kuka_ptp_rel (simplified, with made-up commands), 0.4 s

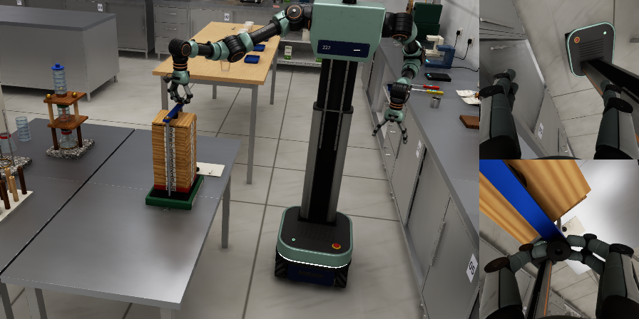R joints 38 52 54 40 -103 93, 480 -657 397, 0 0 -100, -52 -85 0, 21, tips 0 -21 129, 12 17 130, -12 16 130. L joints -59 23 137 12 -77 92, 124 280 207, 0 0 -100, -27 -96 0, 126, tips 0 75 145, 12 -74 147, -12 -74 147. Torso joints 891. Base. Camera 2270 -64 1085, -88 -16 -45, -20 98 4

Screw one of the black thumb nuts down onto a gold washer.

R: PTP_REL {A1 -0.47, A2 0.59, A3 1.49, A4 0.58, A5 -0.58, A6 0.46}
R: GRIP(25.5)
R: SET_thumb({thumb_x 0.0, thumb_y -17.3, thumb_z 7.6})
R: SET_index({index_x 0.0, index_y 17.3, index_z 7.2})
R: SET_middle({middle_x 0.0, middle_y 14.7, middle_z 5.9})
L: PTP_REL {A1 -0.07, A2 0.07, A3 0.00, A4 0.01, A5 0.09, A6 0.06}
